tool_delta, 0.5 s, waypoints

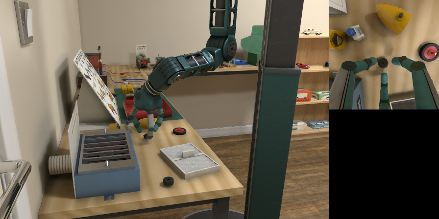R -58 369 918, -4 98 17, 95 9 -30, 43, tips 0 -30 153, 26 15 152, -25 15 152. Base. Camera 401, 0 30 95, 100 0 0

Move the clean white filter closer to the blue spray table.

R506497479490483500501t500501499i500500500m500500500
